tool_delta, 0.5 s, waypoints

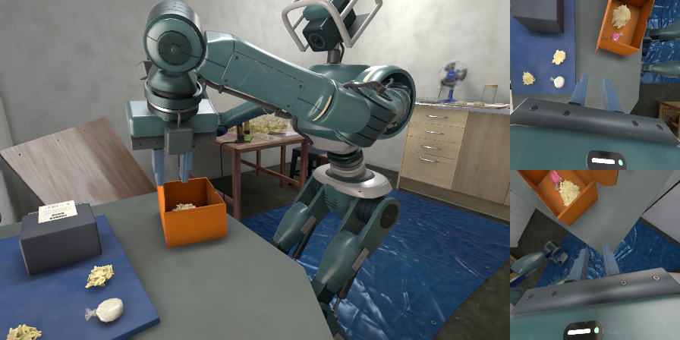R -211 193 893, -5 89 -45, -99 1 12, 26. L -128 148 431, -19 90 39, 90 1 43, 26. Base. Camera 358, 0 31 95, 100 -1 0

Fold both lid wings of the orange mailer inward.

R500500500500500500500 L499500500500500500500 B497506462
